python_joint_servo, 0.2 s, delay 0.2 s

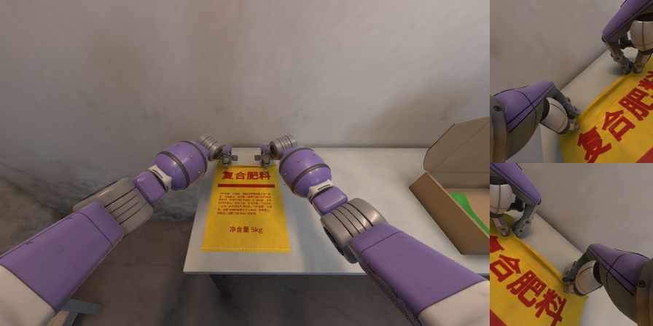R joints 62 6 -32 52 17 -51 14, 655 -88 837, 4 0 -100, 99 17 4, 0, tips 15 36 126, 25 49 125, 7 50 126, -10 40 66. L joints 71 13 -61 50 32 -45 30, 657 77 836, 4 -1 -100, -98 18 -4, 1, tips 16 -35 125, 25 -50 125, 7 -53 127, -10 -40 66. Torso joints 492. Base. Head 0 46. Camera 131 0 1386, 70 0 -72, 0 -100 0
right.servo_j([1.076, 0.104, -0.556, 0.904, 0.291, -0.895, 0.240])
right.gripper.move(0.000)
right.move_thumb(0.015, 0.036, 0.126)
right.move_index(0.025, 0.049, 0.125)
right.move_middle(0.007, 0.050, 0.126)
right.move_ring(-0.010, 0.040, 0.066)
left.servo_j([1.244, 0.229, -1.071, 0.880, 0.567, -0.780, 0.524])
left.gripper.move(0.001)
left.move_thumb(0.016, -0.035, 0.125)
left.move_index(0.025, -0.050, 0.125)
left.move_middle(0.007, -0.053, 0.127)
left.move_ring(-0.010, -0.040, 0.066)
torso.move(0.492)
base.move(0.000, 0.000, 0.000)
head.move(-0.001, 0.802)

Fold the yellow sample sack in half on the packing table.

right.servo_j([1.014, 0.157, -0.548, 1.131, 0.287, -1.051, 0.279])
right.move_thumb(0.018, 0.064, 0.115)
right.move_index(0.019, 0.037, 0.120)
right.move_middle(0.005, 0.037, 0.120)
right.move_ring(-0.010, 0.040, 0.063)
left.servo_j([1.238, 0.326, -1.096, 1.110, 0.558, -0.927, 0.623])
left.move_thumb(0.017, -0.061, 0.115)
left.move_index(0.021, -0.037, 0.120)
left.move_middle(0.005, -0.039, 0.119)
left.move_ring(-0.010, -0.040, 0.063)
